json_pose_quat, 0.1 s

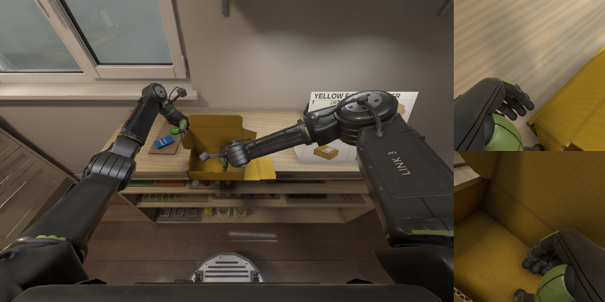R 493 16 867, 0 11 -99, 99 14 2, 28, tips 14 23 123, 21 66 124, 4 67 124, -12 71 121, -28 73 109. L 557 151 947, -64 -27 -72, -76 37 54, 48, tips 12 -17 124, 21 -80 125, 4 -80 125, -13 -80 121, -27 -82 109. Base. Head 0 49. Camera 98 1 1406, 66 0 -75, 0 -100 0
{"right": {"position": [0.493, 0.016, 0.867], "rotation": [0.034, -0.654, -0.754, -0.042], "gripper": 0.028, "thumb": [0.014, 0.023, 0.123], "index": [0.021, 0.066, 0.124], "middle": [0.004, 0.067, 0.124], "ring": [-0.012, 0.071, 0.121], "little": [-0.028, 0.073, 0.109]}, "left": {"position": [0.557, 0.151, 0.947], "rotation": [0.366, 0.552, -0.744, -0.090], "gripper": 0.048, "thumb": [0.012, -0.017, 0.124], "index": [0.021, -0.080, 0.125], "middle": [0.004, -0.080, 0.125], "ring": [-0.013, -0.080, 0.121], "little": [-0.027, -0.082, 0.109]}, "base": [0.000, 0.000, 0.000], "head": [-0.001, 0.848]}

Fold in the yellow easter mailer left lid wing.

{"right": {"position": [0.494, 0.013, 0.855], "rotation": [0.037, -0.655, -0.754, -0.040], "gripper": 0.014, "thumb": [0.015, 0.028, 0.123], "index": [0.021, 0.067, 0.125], "middle": [0.004, 0.068, 0.125]}, "left": {"position": [0.552, 0.142, 0.951], "rotation": [0.365, 0.534, -0.758, -0.089], "gripper": 0.054, "thumb": [0.016, -0.010, 0.125], "index": [0.022, -0.080, 0.125], "little": [-0.027, -0.081, 0.109]}}
